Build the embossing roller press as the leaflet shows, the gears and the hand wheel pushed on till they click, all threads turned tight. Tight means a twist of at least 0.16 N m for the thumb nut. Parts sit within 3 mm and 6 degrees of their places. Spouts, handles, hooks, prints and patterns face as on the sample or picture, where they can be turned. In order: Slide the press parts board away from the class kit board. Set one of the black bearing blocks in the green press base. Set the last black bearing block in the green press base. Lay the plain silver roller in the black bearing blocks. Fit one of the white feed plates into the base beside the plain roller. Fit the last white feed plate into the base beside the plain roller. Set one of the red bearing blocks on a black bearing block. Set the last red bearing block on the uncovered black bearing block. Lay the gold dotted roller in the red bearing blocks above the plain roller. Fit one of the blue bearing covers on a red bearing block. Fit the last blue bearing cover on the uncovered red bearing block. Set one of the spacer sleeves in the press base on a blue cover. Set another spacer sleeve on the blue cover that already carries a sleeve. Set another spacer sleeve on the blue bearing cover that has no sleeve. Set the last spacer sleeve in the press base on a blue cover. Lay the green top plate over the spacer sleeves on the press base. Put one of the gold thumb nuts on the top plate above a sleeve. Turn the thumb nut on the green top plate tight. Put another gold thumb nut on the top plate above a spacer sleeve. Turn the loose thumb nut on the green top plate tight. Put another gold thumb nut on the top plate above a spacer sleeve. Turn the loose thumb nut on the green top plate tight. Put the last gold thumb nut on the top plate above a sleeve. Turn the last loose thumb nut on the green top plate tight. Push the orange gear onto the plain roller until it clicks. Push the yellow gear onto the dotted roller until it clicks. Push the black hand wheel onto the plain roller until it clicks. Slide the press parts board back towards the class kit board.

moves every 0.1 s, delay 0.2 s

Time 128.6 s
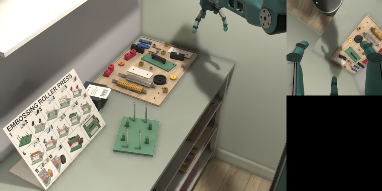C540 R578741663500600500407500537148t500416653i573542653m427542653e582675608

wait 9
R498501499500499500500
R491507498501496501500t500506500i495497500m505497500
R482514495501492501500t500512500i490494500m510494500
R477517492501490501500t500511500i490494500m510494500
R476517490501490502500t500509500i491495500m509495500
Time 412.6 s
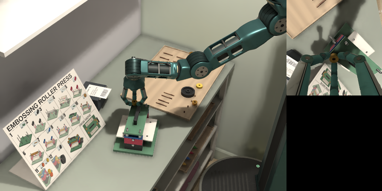C540 R493789581501600499510499401025t500478652i517510652m483510651e559739577

R500500501500440501500t500506498i493496497m507496497
R500500501501459501500t500512495i486492493m514492493
R500500501501486500500t500512495i485491492m515492492
R500500500500517500500
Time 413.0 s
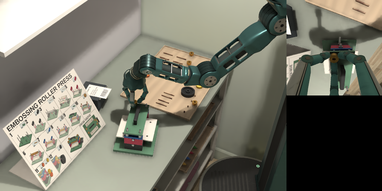C540 R494789581501600500583499444023t500479652i517510652m484509651e570752582

R500500500499543500500t500509496i488493494m512493494
R500500500500556500500t500507497i490494495m509495495
R500500500500559500500t500508496i489494494m511494494
R500500500500560500500t500510496i487493493m513493493
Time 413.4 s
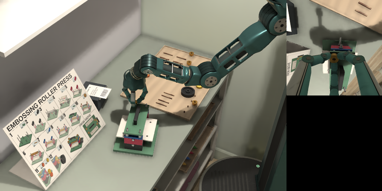C540 R494789581500600499574499432020t500481651i515509651m485509651e569751581

R500499500500559499500t500509496i488493494m512493494
R500499501501542499500t500504499i495497498m505497498
Rt500499500i501500500m499500500
R501499500500486500500
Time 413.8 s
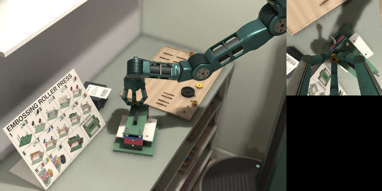C540 R494789581500600499508499400020t500481651i515509651m485509651e558736577

R501500500499459500500t500498500i501501500m499501500
R501500500500444500500
R500500500500440501500t500498501i501501501m498501501
R500500500500439501500t500501500i499500500m501500500
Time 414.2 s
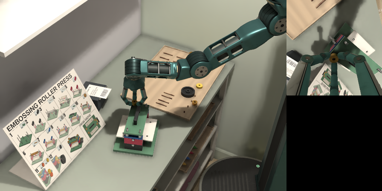C540 R494789581501600500498500400023t500479652i517510652m483510651e559738577

R501500501500439500500t500506498i493496497m507496497
R500500502501456500500t500511495i486492493m514492493
R500500501500482501500t500512495i485491492m514492493
R500500500500515500500
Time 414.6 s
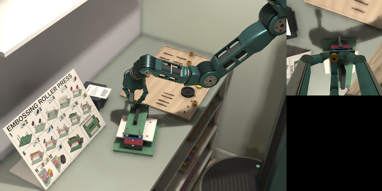C540 R494789581501600500582499442023t500479652i517510652m484509651e569752582

R500500500500541500500t500509496i487493493
R500500500500556500500t500506498i491495496m508495496
R500500500500560500500t500508497i490494495m510494495
R500500500500560499500t500510496i488493494m512493494
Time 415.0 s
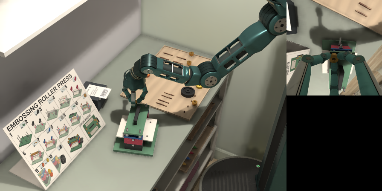C540 R494789581501600500581499442020t500480651i515509651m485509651e569751581

R500500501501559499500t500510496
R500499501501543500500t500504498i495497497m505497497
R501499501501521500500t500499500i501500500m499500500
R501500501500506500500t500498500
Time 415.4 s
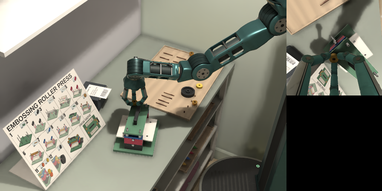C540 R494789581500600499510499401020t500480651i515509651m485509651e558736577

Rt500498500i501501500m499501500
hold
hold
R499501500500477500500
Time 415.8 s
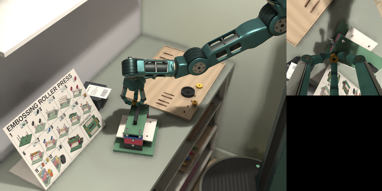C540 R494789581500600500480500402023t500479652i517510651m483510651e555731577

R499501499500453500500
R501500500500441500500
R501499500500439500500t500500501i502501501m500500501
R501500501500439500500t500503501m502499501
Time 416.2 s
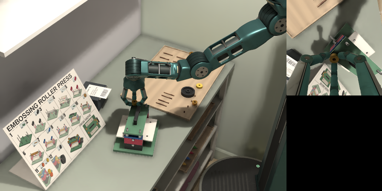C540 R493789581501600500512500401025t500478652i518510652m483510651e560739577

R500501501500442501500
R500500501500462501500t500502499i496498499m503498499
R501500501500488500500t500507497i489494496m509495496
R501500500500520500500t500510495i485491493m514492493
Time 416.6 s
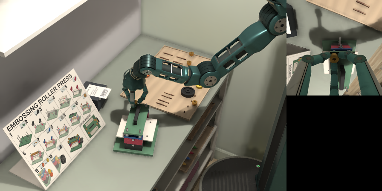C540 R494789581501600500583500445025t500480653i519511652m483510652e570752582

R501500500500545500500t500508497i490494495m511494494
R500500500500557500500i490494495m511493494
R500500500500560499500t500509496i489494494m513492493
R500500500500560499500t500510495i487493493m514492492
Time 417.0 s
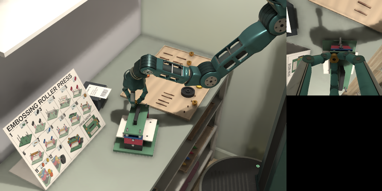C540 R494789581500600500579500439020t500481652i516509651m484509652e569751581

R500499500501557500500t500509496i489494494m512493493
R500499500501539500500t500503499i496498498m505497498
R501499500501515500500t500499500i501500500m499500500
R500499500500483500500t500498500m499501500
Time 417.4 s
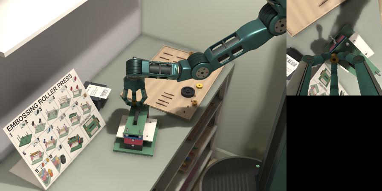C540 R493789581500600499496499400020t500481651i516509651m485509652e557736577

R500500499499457500500t500498500i501501500m499501500
R501500500500443500500t500498500i502501500m498501500
R501500500500439500500m501500500
R500500501500438500500t500503499i496498499m505497498
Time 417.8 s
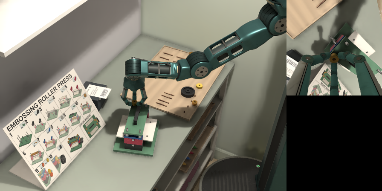C540 R493789581500600499510499401024t500479652i517510652m483510652e559739577

R500500501500441501500t500509497i489494496m511494495
R500500501500460501500t500513495i484491492m515491492
R500500501500485501500
R500500501500517500500t500509496i487493493m512493493
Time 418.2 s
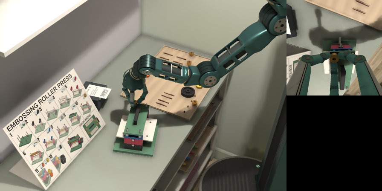C540 R494789581501600500583499444021t500480651i517510651m485509651e570752582

R500500500500543499500t500506497i491495495m509495495
R500500500500557499500i490495495m510494495
R500500500501560500500t500508496i489494494m511493494
R500500500501560500500t500510496i487493493m513493493
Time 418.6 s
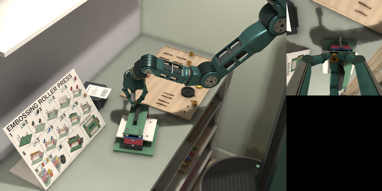C540 R494789581501600499574499433020t500481651i516509651m485509651e569751581

R500499500500558500500t500509496i488493494m512493494
R501499501500541500500t500504499i495497498m505497498
R501499501501518500500t500499500i501500500m499500500
R501499500500487500500t500498500i501501500
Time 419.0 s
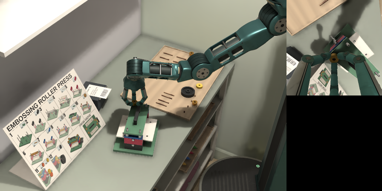C540 R493789581500600500508500400020t500481651i516509651m485509651e558736577

R501500500499459500500t500498500i501501500m499501500
R501500500500444500500
R501500500501439500500t500498501i501501501m498501501
R500500500500438500500t500499500m501500500
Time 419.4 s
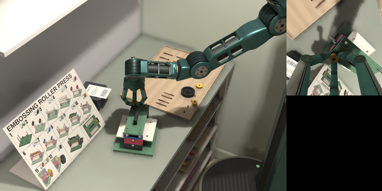C540 R493789581500600499498499400024t500479652i517510651m484509652e559738577

R500500501500439500500t500505498i494496497m507496497
R500500502500457501500t500511495i487492493m513492493
R500500501500483501500t500512495i485491492m515492492
R500500501500515500500
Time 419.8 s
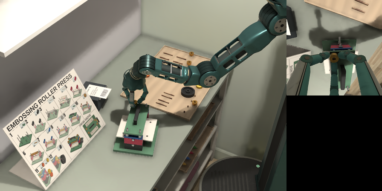C540 R494789581501600500582499443024t500478651i518510652m484509652e569752582

R500500500500541500500
R500500500500556500500
R500500500500559500500
R500500500500560499500
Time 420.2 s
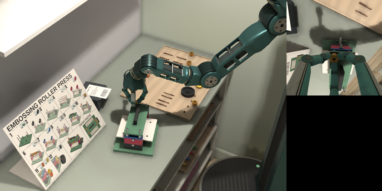C540 R494789581500600500575500434020t500481651i516509651m485508651e569751581

R500499501501559499500t500508497i488494495m512493494
R501499501501543499500t500504499i495497498m506497498
R501499501501521500500t500499500i500500499m499500500
R501500501500507500500i501500500
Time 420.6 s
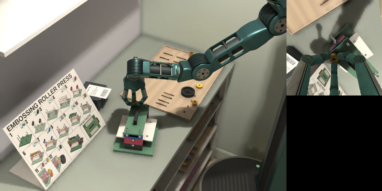C540 R493789581500600499499499400020t500481651i516509651m485508651e558736577

hold
hold
R500500500
R500500500500499500500
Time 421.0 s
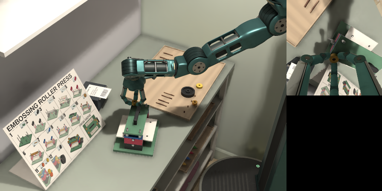C540 R494789581500600500480500402023t500479651i517510651m483510652e555731577

R500500500500483500500
R500501500500460500500i500500499m502499499
R501501500500445500500
R501500500500440500500m502499499
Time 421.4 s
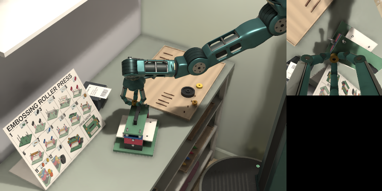C540 R493789581500600500488500401023t500479651i517510651m483510651e556733577

R501500500500439500500i499499500
R501500501500438500500t500497502i503502502m499501501
R500499501500454501500t500502499i497498499m504498498
R500499501500478501500t500511496i487492493m514492493
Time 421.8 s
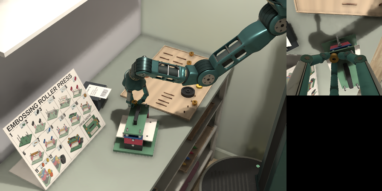C540 R494789581501600500565499424024t500479651i518510651m484509651e567749580

Rt500519491i477487486m523487486
Rt500514493i481489489m520489488
Rt500514493i481489489m520488488
hold
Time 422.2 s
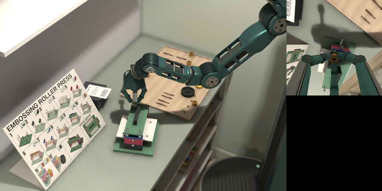C540 R494789581500600500591500458021t500481651i516509650m485509651e571753583

hold
R500500500500508500500m520488487
R500500500500517500500
R500500500500522500500
R500500500500522500500t500510495i486492492m515491491
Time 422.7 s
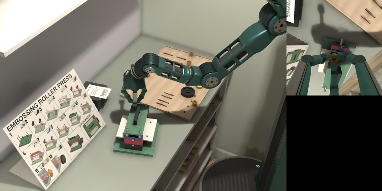C540 R494789581500600500590500457019t500481650i516509650m485509651e571753583

R500499500500521500500
R500499500500521500500
R500500501500521500500
R500500501500521499500
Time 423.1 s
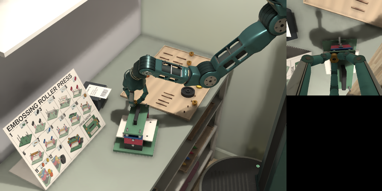C540 R494789581500600500570500429020t500481650i516509650m485509651e568750580

R500500500500522499500
R500500500501522500500t500511495i485492492m517490490
R501499500501521500500
R501499500500521500500t500510495i486493492m515491491
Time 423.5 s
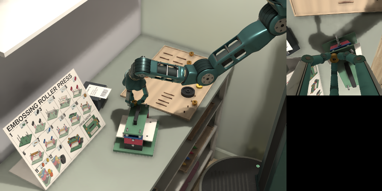C540 R493789581500600500545500411020t500481650i516509650m485509651e564746579

R500500501500521500500
R501500501500521500500t500511495i485492492m517491490
R501499500500521500500
R501499500500522499500t500513494i482491490m519489488
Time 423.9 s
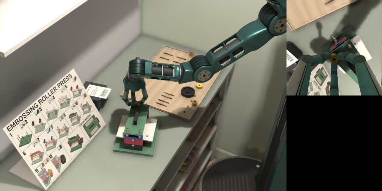C540 R493789581500600500516500401020t500481650i516509650m485509651e560740577

R501500500499522499500t500515493i480489488m522488486
R501499501500520500500t500516492i479489487m523487485
R501499500500513500500i479489487
Ri479489487
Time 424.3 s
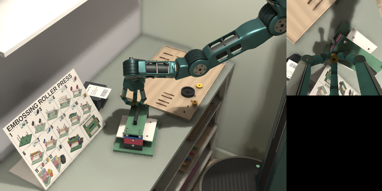C540 R493789581500600500485500401019t500481650i516509650m485509650e555732577

hold
hold
hold
hold
hold
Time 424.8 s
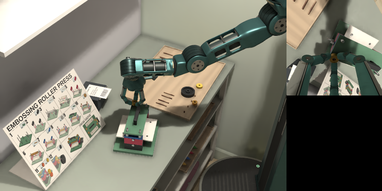C540 R493789581500600500474500403019t500481650i515509650m485509651e554729577

Rt500510495i487493493m514492492
Rt500502499i498499499m503498499
Rt500499500i501500500m499500500
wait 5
Rm502499499
R500499501t500497500i503502500m499501499
R500497500
R500496500t500497500
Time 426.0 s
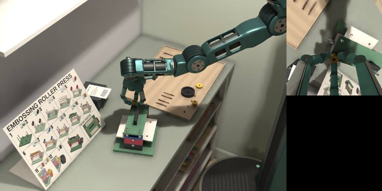C540 R494789581500600500474500404023t500480651i517510651m483510651e554729577

Rt500499500
Ri501501501m497502501
Rt500498501i502501501m496502502
Rt500497501i503502501m496503501
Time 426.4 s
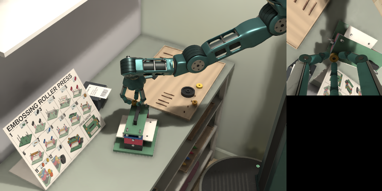C540 R494788581500600500474500404028t500476651i520511651m482510650e554729577

R500501500500493500500t500497501m497502501
R500503500500475500500t500498501i502501501
R501504500500459500500
R501502500500453500500
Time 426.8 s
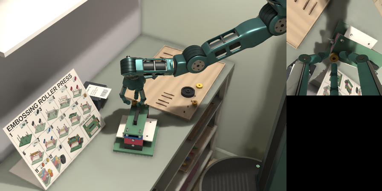C540 R494788581500600500474500403034t500474652i522513652m478513652e554730577

R500500500500452500500
R500500500500451500500
R501500501500451500500
R501500501500452500500
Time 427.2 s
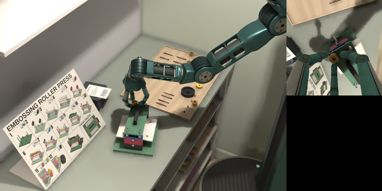C540 R494789581501600500530500405037t500473652i523513652m477513652e563744578

R500500501500459501500t500504500i496498500m503498500
R500500501500477501500t500510500i491495500m508495500
R500500501500493500500t500502499i497498499m502499499
Rt500508497i489494495m511494496
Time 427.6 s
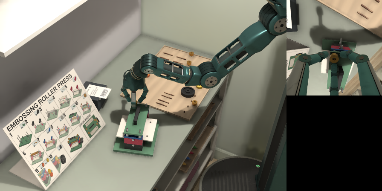C540 R494789581500600500588500452036t500474652i523513652m477513652e571753582

Rt500515493i481489489m519489490
Rt500521491i475486485m525486486
Rt500515493i480488489m520489489
Rt500517492i478487487m522488487
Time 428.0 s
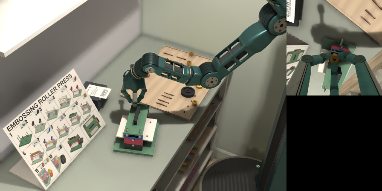C540 R494789581500600500591500458022t500481651i516509651m483510651e571753583

Rt500519490i476486484m524486484
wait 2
R500500500500509500500
R500500500500517500500
R500500500500521500500
R500500500500522500500
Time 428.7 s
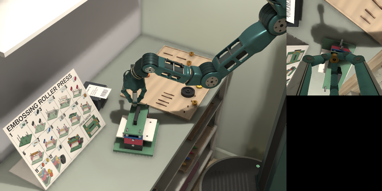C540 R494789581500600500589500454019t500482651i515509651m485509651e571753583

R500500500500522500500
R500500500500521500500
R500500500500516500500
R500500500500511500500
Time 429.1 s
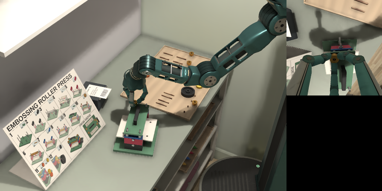C540 R494789581500600500573500432019t500482651i515509651m484509651e568750581

R500500500500508500500
R500500500500508500500
R500500500500508500500
R500500500500509499500
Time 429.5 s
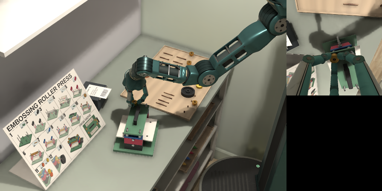C540 R494789581500600500558500418019t500482651i515509651m484509651e566748579

R500500500500513499500
R500500500500519500500
R500500500500522500500
R500500500500521500500
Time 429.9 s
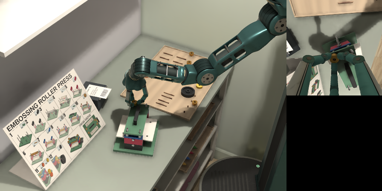C540 R494789581501600500545500411019t500482651i515509651m484509651e564746579

R500500500500516500500
R500500500500511500500
R500500500500508500500
R500500500500507500500m524487484
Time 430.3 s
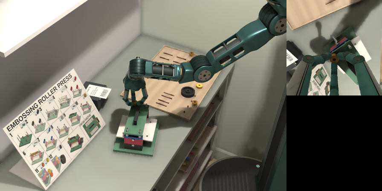C540 R494789581500600500519500402019t500482651i515509651m485509651e561741578

R500499500500507500500m524487485
R500499500500509500500
R500500500500514500500i476487484m524488484
R500500500500519500500i476487484m524488485
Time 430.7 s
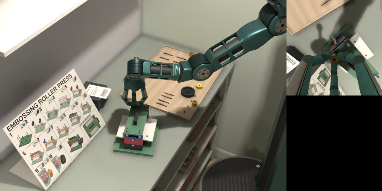C540 R494789581500600500509500400019t500482651i515509651m485509651e559739577

R500500500500521500500i476487484m524488485
R500499500500521500500i476487484m524488485
R501499500500514499500i476487484m524488485
Ri476487484m524488485
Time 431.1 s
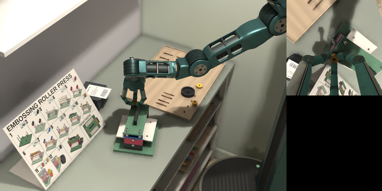C540 R494789581500600500489500401019t500482651i515509651m485509651e556733577

R500500500500499500500i476487484m524488485
Ri476487484m524488485
Ri475487484m524488485
Ri476487484m524488485
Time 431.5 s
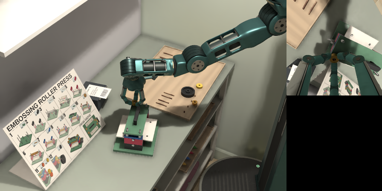C540 R494789581501600500475500403019t500482651i515509651m485509651e554729577

Ri476487484m524488485
Ri476487484m524488485
Ri476487484m524488485
Ri476487484m524488485
Rt500515492i480489488m520490488
Rt500506497i492496496m508496496
Rt500499500i501500500m499500500
Rt500499500
Rt500499500i501501500m499501500
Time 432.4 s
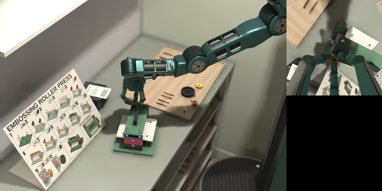C540 R494789581500600500477500403020t500481651i516509651m484509651e554730577

Rt500499500
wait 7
Rm500500499
hold
hold
hold
hold
Rm500500501
hold
hold
hold
R499486501500499501500t500499500i501501500m499501500
R498474505
